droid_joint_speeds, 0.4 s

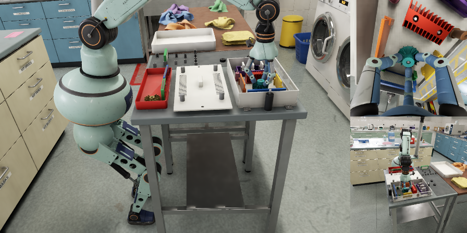R joints 17 40 69 4 61 -11, 572 -175 44, 0 0 -100, 99 -13 0, 34, tips 0 -25 146, 22 13 147, -22 12 147. Torso joints 202. Base. Camera 276 -1119 513, -3 84 -54, 100 -1 -7

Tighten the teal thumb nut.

[0.00, 0.00, 0.00, 0.01, 0.01, -1.06, 0.94, 0.000, 0.009, 0.000, -0.010, -0.006, 0.000, 0.011, -0.004, 0.000, 0.000, 0.000, 0.000, 0.000]
